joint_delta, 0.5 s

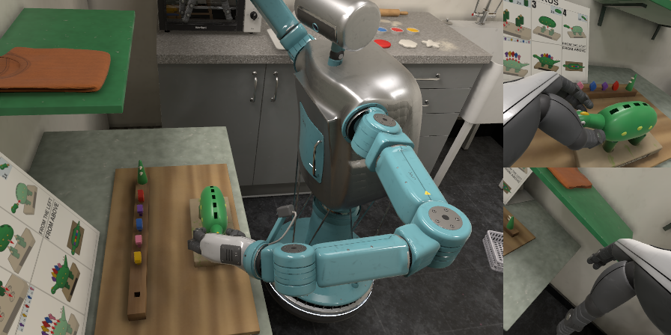R joints 153 37 -79 98 -79 106 -116, 461 -155 347, 0 0 -100, 100 0 0, 96, tips 15 -12 123, 21 106 124, 4 106 125. L joints 115 88 -99 89 147 -55 -3, 530 385 103, -6 -82 -57, -100 9 -2, 38, tips 15 -20 124, 21 -73 125, 4 -73 125. Torso joints 153. Base. Camera 643 907 720, -24 -73 -63, -97 25 8

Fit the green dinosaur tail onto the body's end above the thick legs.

R500501500500500500500500 L530491536476448450550501t500500500i500499500m500501500
